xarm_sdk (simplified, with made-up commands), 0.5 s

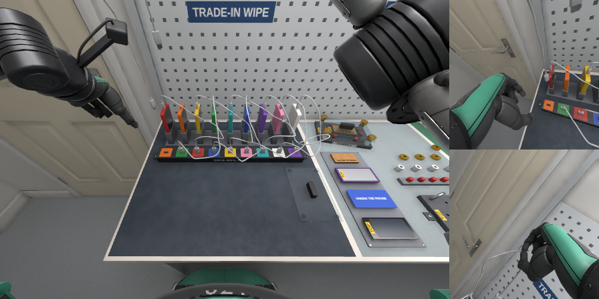R 562 187 527, 43 37 -82, 63 53 57, 0, tips 18 39 107, 19 52 108, 6 44 64, -10 42 57, -22 41 52. L 448 237 242, 18 -21 -96, -77 -64 0, 26, tips 15 -19 124, 15 -75 125, 7 -43 75, -10 -40 66, -21 -39 59. Base. Head 0 43. Camera 118 0 489, 67 0 -74, 0 -100 0
right.set_servo_cartesian([562.3, 186.9, 527.3, 145.0, -0.3, 130.3])
right.set_gripper_position(0)
right.move_thumb(17.7, 39.2, 106.6)
right.move_index(19.4, 52.3, 108.0)
right.move_middle(6.1, 44.2, 64.3)
right.move_ring(-10.5, 41.9, 57.4)
right.move_little(-21.6, 40.9, 52.2)
left.set_servo_cartesian([448.3, 236.8, 241.9, -179.8, -16.3, -50.3])
left.set_gripper_position(226)
left.move_thumb(14.9, -18.5, 124.5)
left.move_index(14.7, -74.9, 125.4)
left.move_middle(6.6, -43.3, 74.6)
left.move_ring(-9.9, -40.2, 65.9)
left.move_little(-21.2, -38.8, 59.3)
base.move(0.0, 0.0, 0.0)
head.move(0.0, 43.3)

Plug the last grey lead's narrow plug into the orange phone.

right.set_servo_cartesian([562.3, 186.8, 527.4, 145.0, -0.3, 130.3])
right.move_thumb(18.4, 43.5, 104.8)
right.move_index(19.1, 48.7, 106.5)
right.move_middle(6.1, 44.2, 64.2)
right.move_ring(-10.4, 41.7, 57.6)
right.move_little(-21.1, 40.5, 52.2)
left.set_servo_cartesian([496.7, 222.9, 246.3, -180.6, -15.7, -40.8])
left.set_gripper_position(224)
left.move_thumb(15.0, -18.3, 124.5)
left.move_index(14.6, -74.9, 125.3)
left.move_middle(6.5, -43.2, 74.7)
left.move_ring(-10.0, -40.2, 66.1)
left.move_little(-21.0, -38.8, 59.3)
base.move(0.0, -0.1, 0.0)
